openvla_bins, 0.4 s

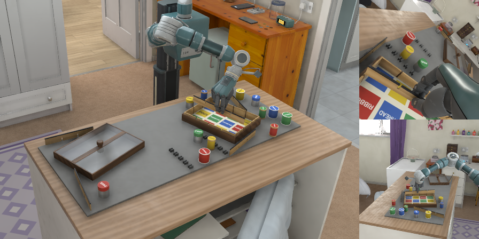R 178 -41 1763, -11 87 48, -62 32 -72, 0, tips 15 40 124, 23 53 126, 7 54 125, -10 43 56, -22 42 51. Base. Camera 1913, 4 -85 -52

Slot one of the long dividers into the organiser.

127 131 130 128 128 128 0 128 128 128 128 128 128 128 128 128 128 128 128 128 128 128 128 128 128
